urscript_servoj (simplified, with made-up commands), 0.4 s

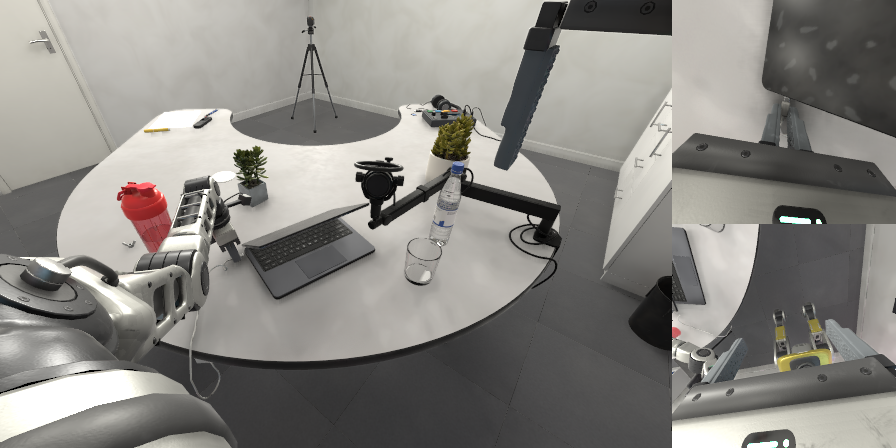R joints 132 9 -91 85 -49 98 -101, 340 28 483, 0 0 -100, 0 -100 0, 110. L joints 31 37 40 42 11 -86 -69, 386 633 18, 14 -4 -99, -29 -96 -1, 11. Torso joints 435. Camera 107 55 571, 61 50 -61, 64 -77 0
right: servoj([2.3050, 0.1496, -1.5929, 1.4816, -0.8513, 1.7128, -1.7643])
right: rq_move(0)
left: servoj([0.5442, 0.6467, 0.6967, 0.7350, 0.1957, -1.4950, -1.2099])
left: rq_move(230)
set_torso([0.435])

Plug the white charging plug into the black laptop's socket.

right: servoj([2.3042, 0.1497, -1.5932, 1.4811, -0.8516, 1.7128, -1.7651])
left: servoj([0.5777, 0.6509, 0.6769, 0.6890, 0.1860, -1.4713, -1.2033])
left: rq_move(242)
